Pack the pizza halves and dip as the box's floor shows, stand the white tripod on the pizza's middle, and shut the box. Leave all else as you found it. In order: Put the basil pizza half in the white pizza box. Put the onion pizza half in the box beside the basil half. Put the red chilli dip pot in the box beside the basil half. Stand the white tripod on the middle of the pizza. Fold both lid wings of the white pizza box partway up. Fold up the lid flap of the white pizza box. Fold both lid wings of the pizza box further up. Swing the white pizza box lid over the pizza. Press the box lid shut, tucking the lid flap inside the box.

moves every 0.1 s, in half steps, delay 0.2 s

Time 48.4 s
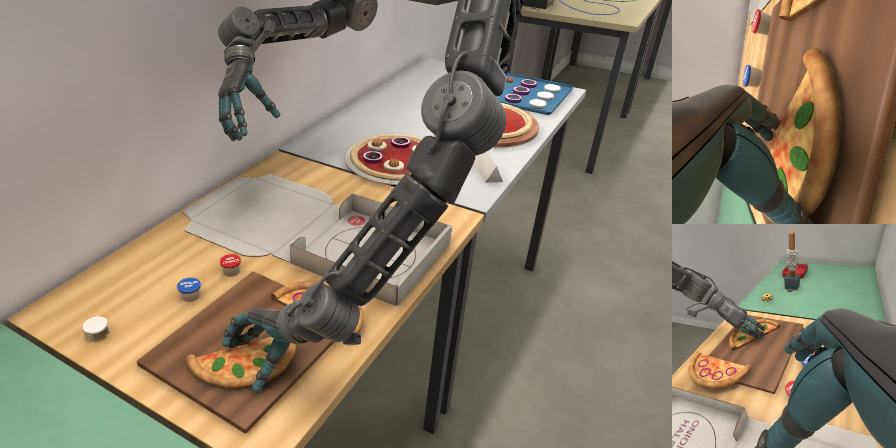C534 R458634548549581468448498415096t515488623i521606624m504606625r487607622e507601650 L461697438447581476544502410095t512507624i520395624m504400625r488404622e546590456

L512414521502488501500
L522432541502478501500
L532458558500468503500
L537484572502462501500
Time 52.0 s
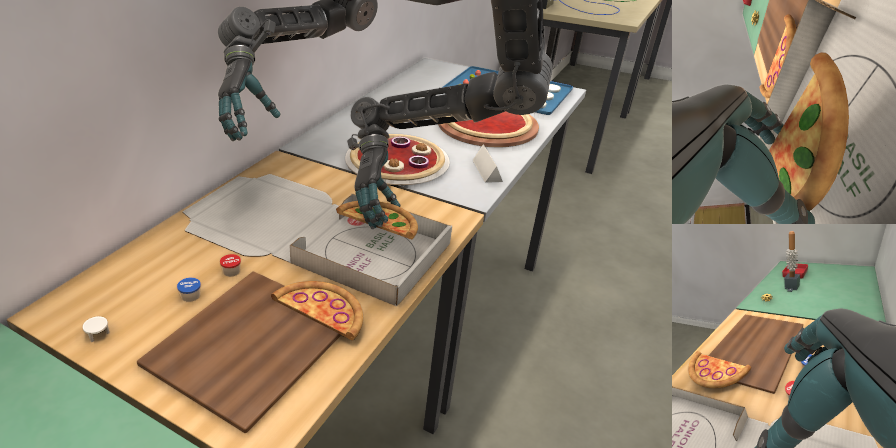C534 R458634548549581468448498415096t515488623i521606624m504606625r487607622e507601650 L525683538549581468551503586083t514501626i521402625m504405625r488407622e588606535

L499526502501500498500
L499552502501498498500
L499570502
L499568502
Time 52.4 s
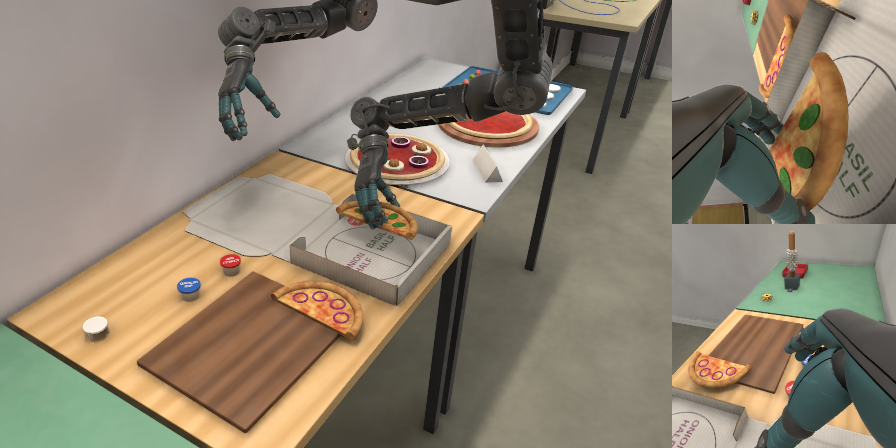C534 R458634548549581468448498415096t515488623i521606624m504606625r487607622e507601650 L525686538549581468551502586082t515501626i521402625m504405625r488408622e585607535

L500554500
L500536500t499493501m500501500
L500518500
hold
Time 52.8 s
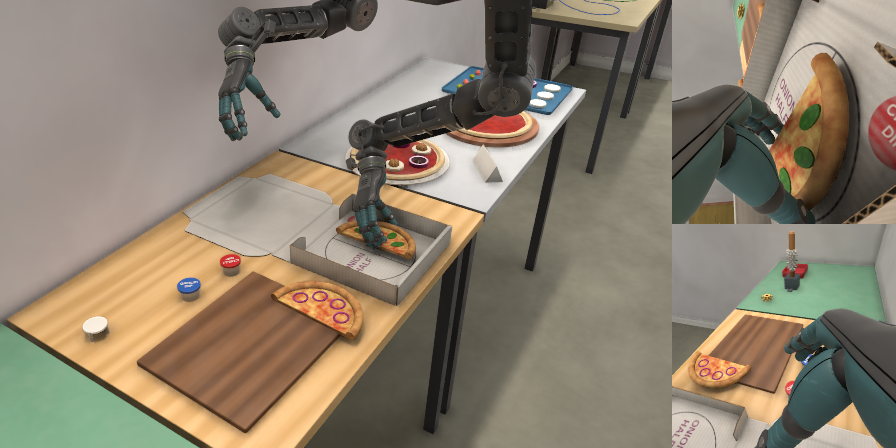C534 R458634548549581468448498415096t515488623i521606624m504606625r487607622e507601650 L525698538550581469550503586082t515501626i521402625m504405625r488408622e579608536

Lt504493501
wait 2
Lt502496501i500503501
Lt499500500i500501500
Lt500502500i500498500m500498500r500498500
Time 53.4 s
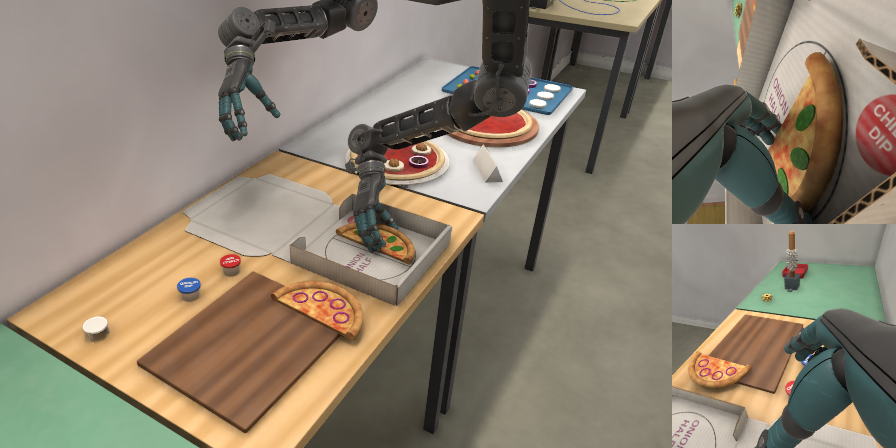C534 R458634548549581468448498415096t515488623i521606624m504606625r487607622e507601650 L524699538549581469550503586082t512501625i520402625m504406625r488408622e579608536

Lt501504500i500496500m500495500r500495500
Lt502509498i501493499m500486499r500488500
Lt504512496i501493498m501484499r500489499
Lt504510496i502494498m501491499r500491499
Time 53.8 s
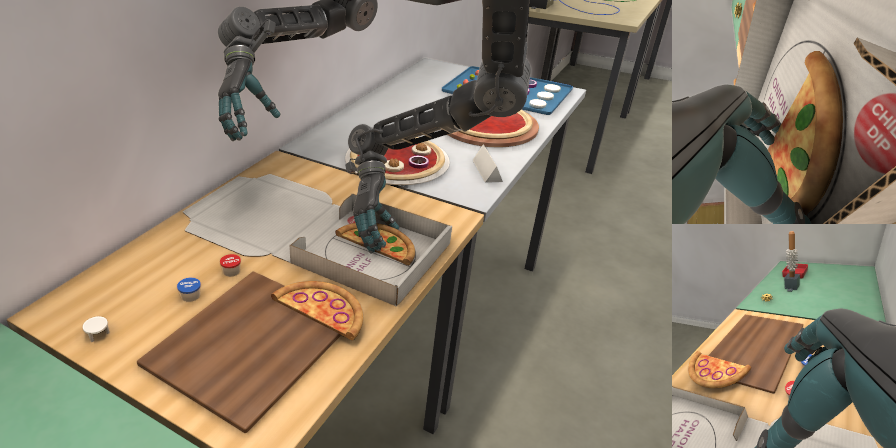C534 R458634548549581468448498415096t515488623i521606624m504606625r487607622e507601650 L525700538549581469550503586090t510505625i520397625m503403625r488404622e579609536

Lt503503499i502495498m500499500r500495499
Li502496498m500502500
Lt500501500i501499500
Lt500497500i500504501m500502500r500506501
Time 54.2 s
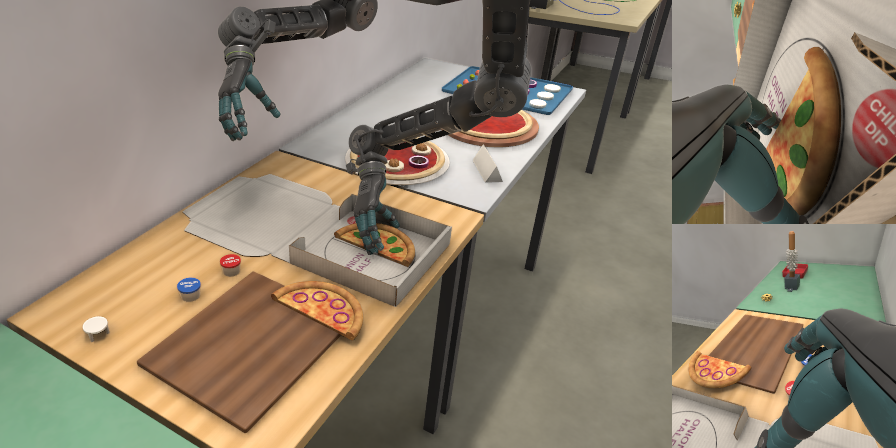C534 R458634548549581468448498415096t515488623i521606624m504606625r487607622e507601650 L525700538549581469550503586096t515515621i521393624m504391624r488393621e579609536

Lt500495501i500505502m500502501
Lt500500501i501500500m500499500r500499500
L500496500i500498500m500499500
L500478500e511500491
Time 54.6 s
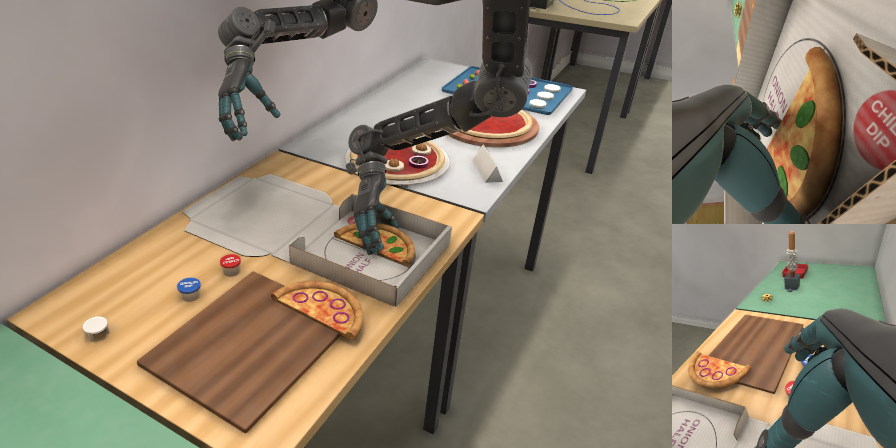C534 R458634548549581468448498415096t515488623i521606624m504606625r487607622e507601650 L525700538549581469550503586096t515512622i521394624m504394625r488397622e579609536

L498452499r500498500
L494424491
L488412479
L474424454
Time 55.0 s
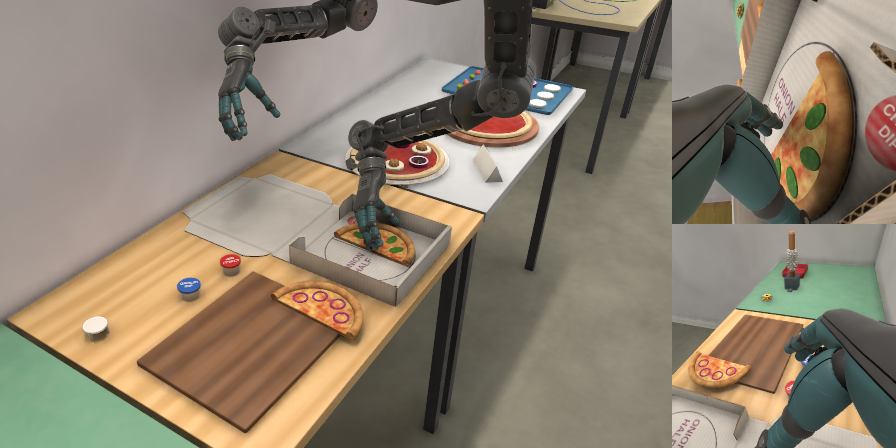C534 R458634548549581468448498415096t515488623i521606624m504606625r487607622e507601650 L525695538549581469550502586096t515514622i521394624m504393625r488392621e581608535

L463448428497502500500
L456470411
L454484404500504500500
L452490403
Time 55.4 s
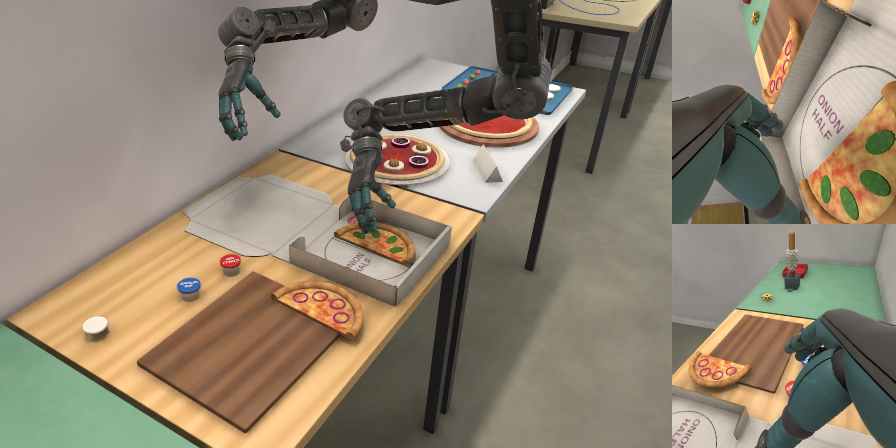C534 R458634548549581468448498415096t515488623i521606624m504606625r487607622e507601650 L519680527549581468551503586096t515514622i521394624m504393625r488392621e586608529

L453492401499504502500e481514449
L454492404e478512449
L454492404e477510451
L453492406502502501500
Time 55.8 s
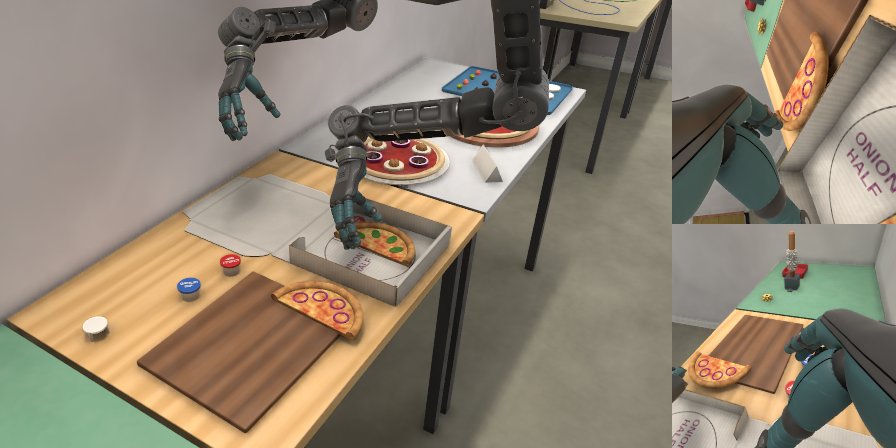C534 R458634548549581468448498415096t515488623i521606624m504606625r487607622e507601650 L510678508548581467553503585096t515514622i521394624m504393625r488392621e583611519

L456494408
L466500425499504502500
L476508448
L488508476
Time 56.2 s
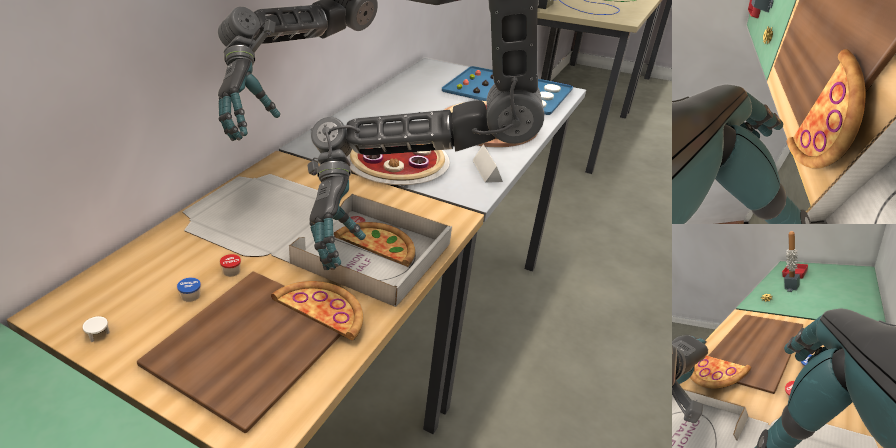C534 R458634548549581468448498415096t515488623i521606624m504606625r487607622e507601650 L501676490547582467554503584096t515514622i521394624m504393625r488392621e578612511

L494504491
hold
hold
hold
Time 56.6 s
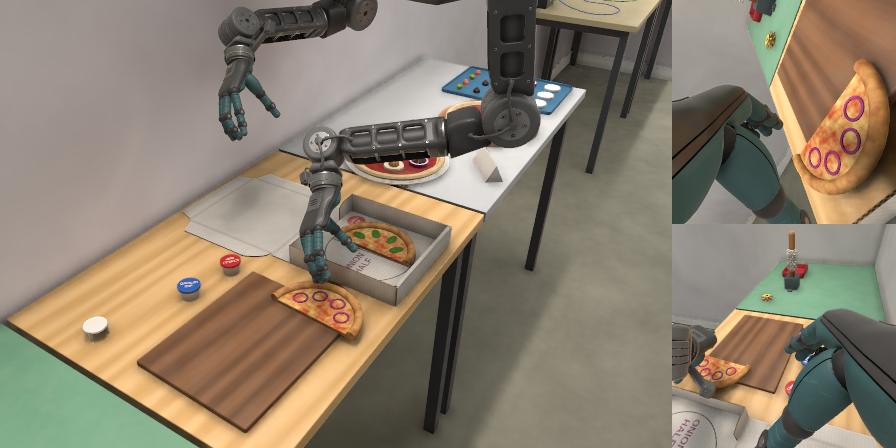C534 R458634548549581468448498415096t515488623i521606624m504606625r487607622e507601650 L498678485546582466555504583096t515514622i521394624m504393625r488392621e577613510

hold
L502500501
hold
L502500501
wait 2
L493518490501500498500t500507496i500490495m500494496r500494496
L487538478
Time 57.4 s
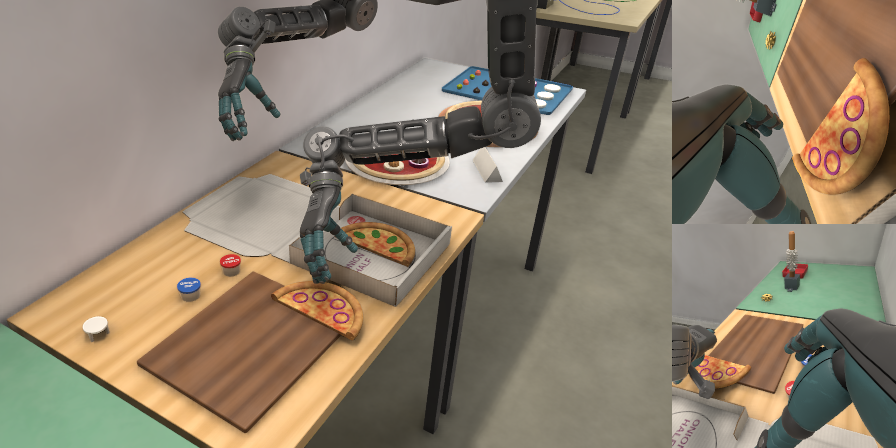C534 R458634548549581468448498415096t515488623i521606624m504606625r487607622e507601650 L498678485546582466555504583096t515514622i521394624m504393625r488392621e577613510

L479556467501498498500t500505497m500495497
L481564469t500501499
L487562478503500500500
L494554491
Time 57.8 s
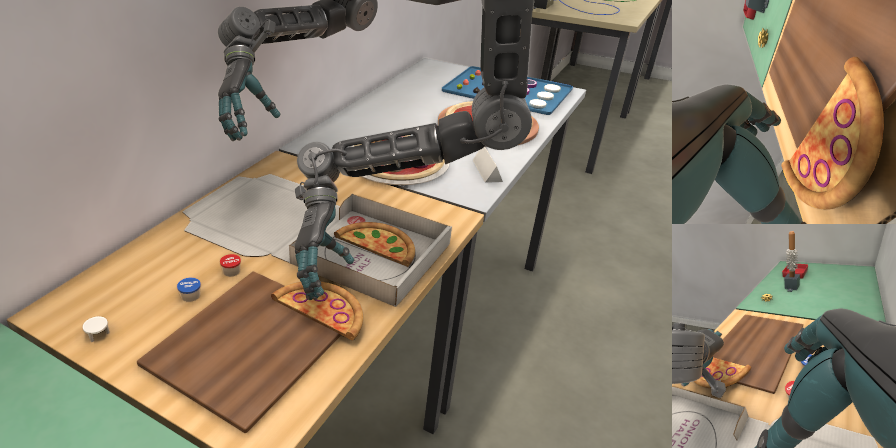C534 R458634548549581468448498415096t515488623i521606624m504606625r487607622e507601650 L495686480548581467554503584096t515520619i521388622m504387621r488386617e572613509

L500544497
L500536500500500500500
L500520500
hold
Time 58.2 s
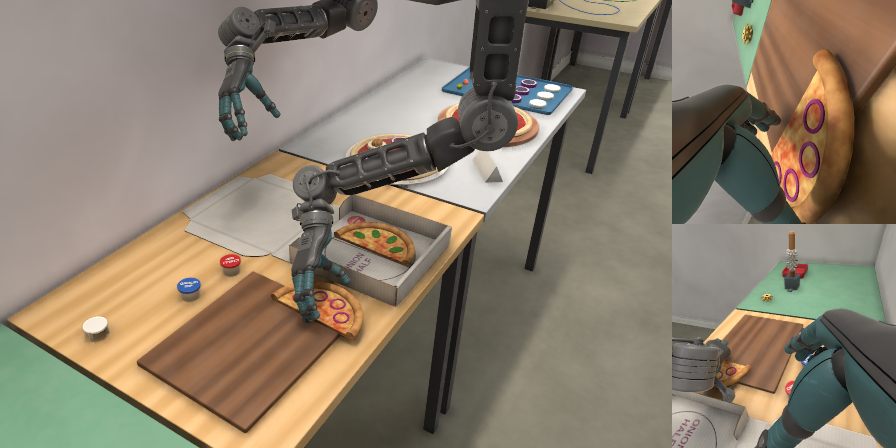C534 R458634548549581468448498415096t515488623i521606624m504606625r487607622e507601650 L494697478548581467554502584096t515520619i521388622m504387621r488386617e565614509

Li501496497
Li502495496
Li502494495
Lt500489505i501517503m500511504r500511504
Li500519504
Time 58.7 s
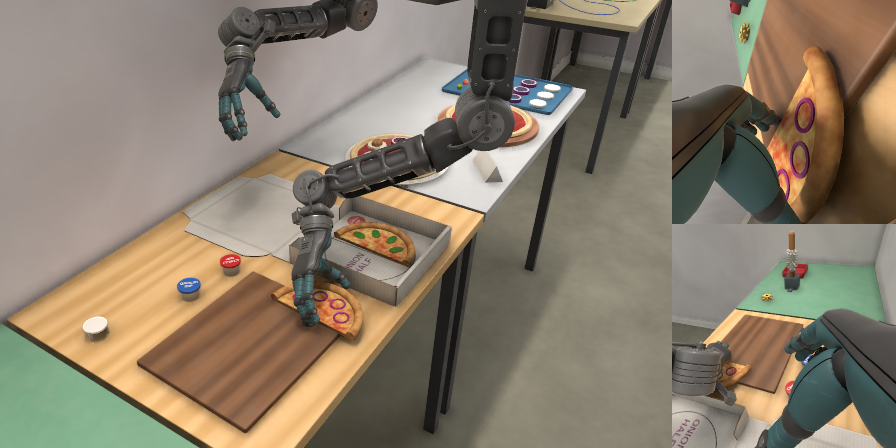C534 R458634548549581468448498415096t515488623i521606624m504606625r487607622e507601650 L494698478548582467554502584096t515520619i521386620m504387621r488386617e565614509

Lt500489504i500510505m500510503r500510503
Lt500504498i501502503m500510501r500510501
Li502506502m500513500r500514501
Li502497499m500513500r500513500
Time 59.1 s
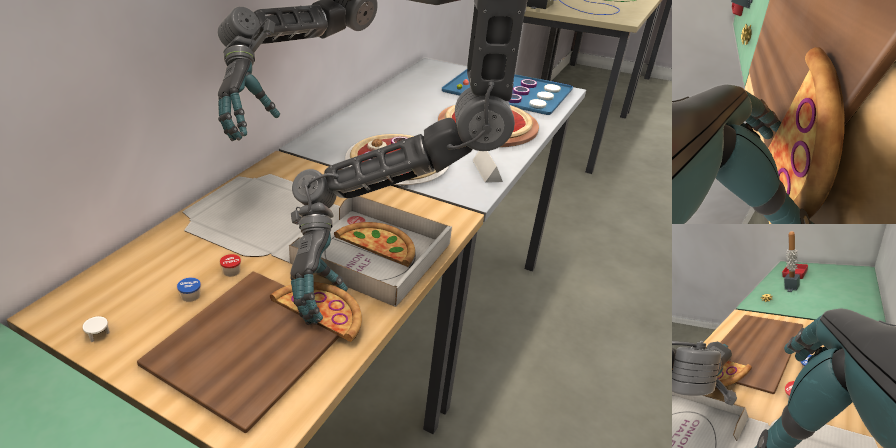C534 R458634548549581468448498415096t515488623i521606624m504606625r487607622e507601650 L494697478547582467554502584096t515510623i519396624m504399625r488399621e565614509

Lm500512501r500512500
Lm500512501r500512500
Li501497499m500512500r500512500
Lt500499500m501512499r500512500
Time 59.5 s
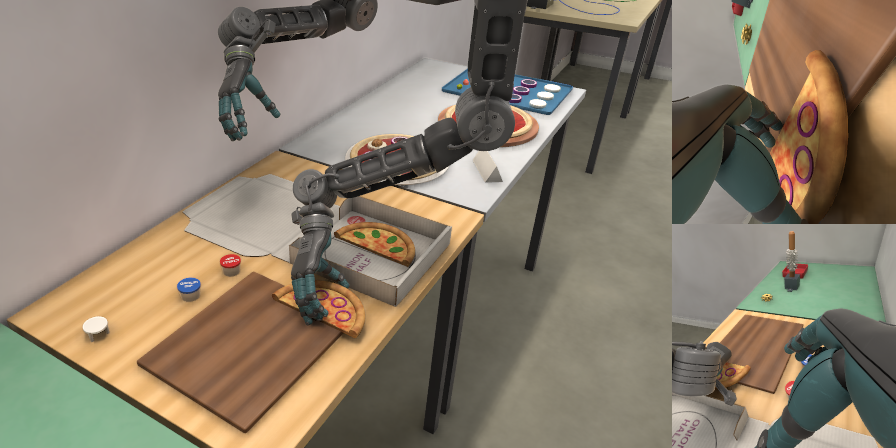C534 R458634548549581468448498415096t515488623i521606624m504606625r487607622e507601650 L494697478547582467554503584096t515518620i520394624m503411626r488416621e565614509

Lm501512499r500510500
Lt500495501i501501500m501500499r500484500
Lt499490503i500504501m501500499
Lt499488504i500505502m501502499
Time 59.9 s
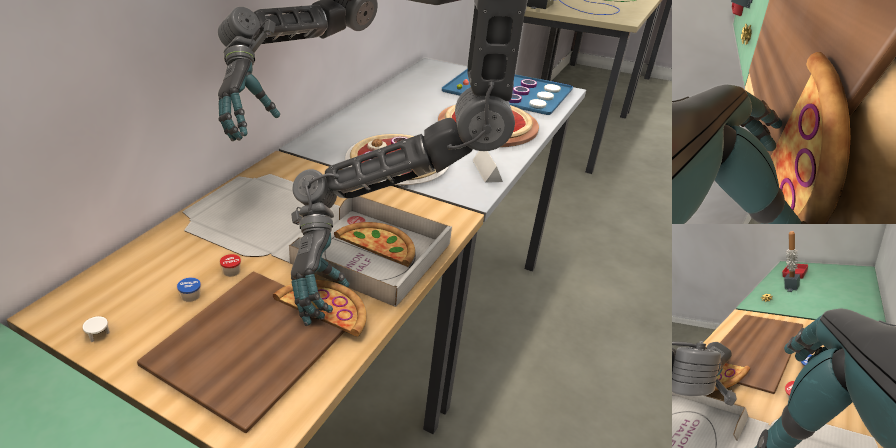C534 R458634548549581468448498415096t515488623i521606624m504606625r487607622e507601650 L494697478548581467555502584096t516519619i521393623m503414626r488424622e565614509

L502504501t500491503i500506502m501506500
Lt501495502i501505502m501509500
hold
Li501503501
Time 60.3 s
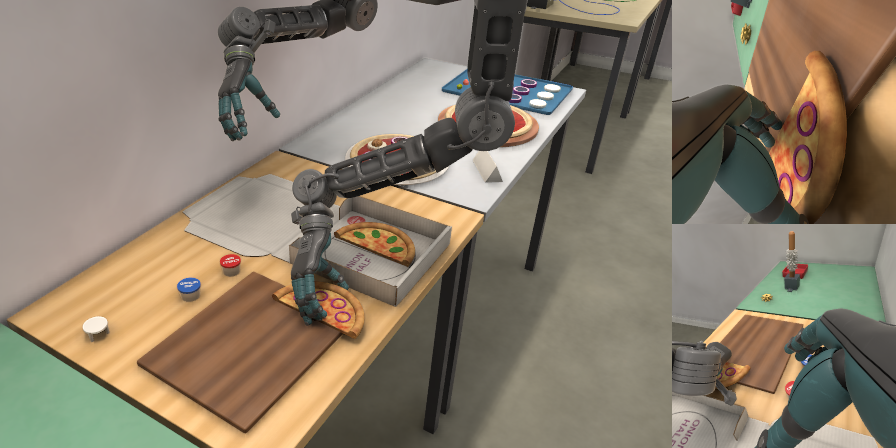C534 R458634548549581468448498415096t515488623i521606624m504606625r487607622e507601650 L494697478548582467554502584095t514512622i520395624m503409625r488408621e565614509

hold
L503502502
L503478502
L503450502500502500500t502492503i501509503m501516499r500506500e527498490
L502426504500512500500t499490503i500508502r500508500
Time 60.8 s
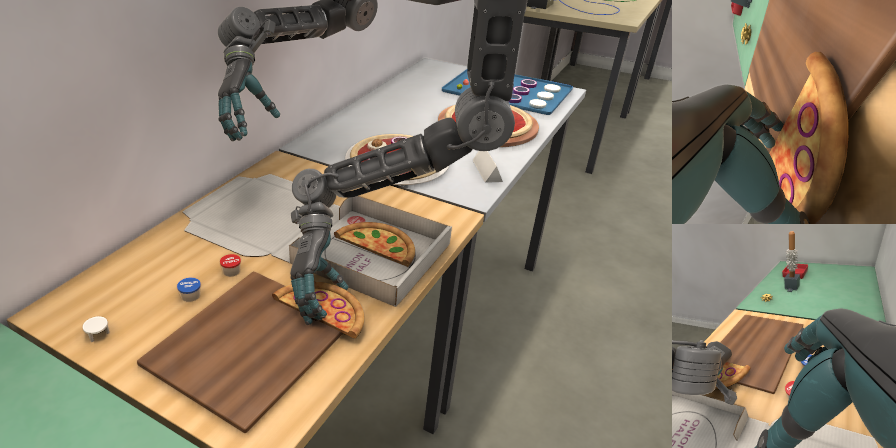C534 R457634548549581468448498415096t515488623i521606624m504606625r487607622e507601650 L494696478548582467554502584093t516512622i521397625m503410626r488408621e566614509

L503422510500522500500t499485504m500512499
L505440516499532502500
L507466520499538502500
L509484519499542502500
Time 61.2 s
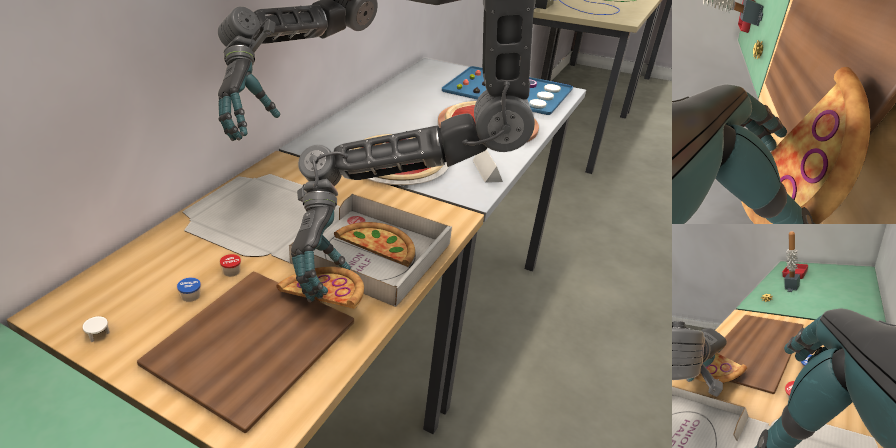C534 R458634548549581468448498415096t515488623i521606624m504606625r487607622e507601650 L495682480542582461565502576088t517512623i521405627m503413627r488415621e576612505

L510492517499542502500
L511498518499540502500
L511500518500540500500
L510500520500540500500e536478457
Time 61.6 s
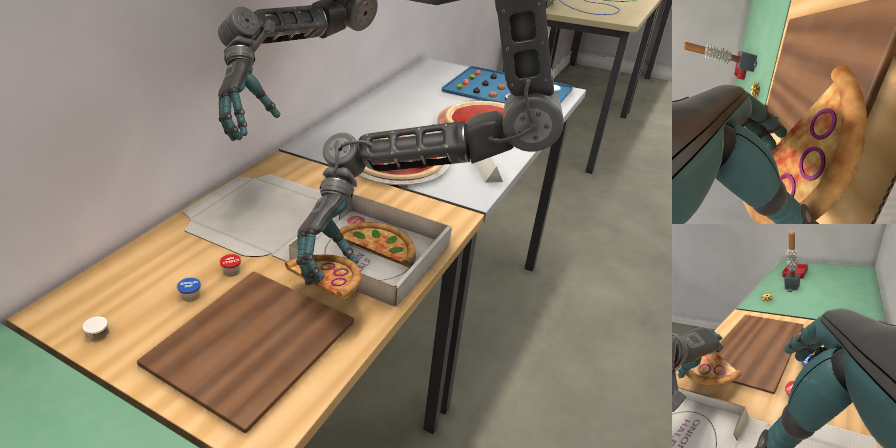C534 R458634548549581468448498415096t515488623i521606624m504606625r487607622e507601650 L496680483529582450584504554086t517510624i521405627m503413627r488415621e586609499

L511500518500540500500
L510500517500540503500
L510500517500540503500
L510500517499542502500
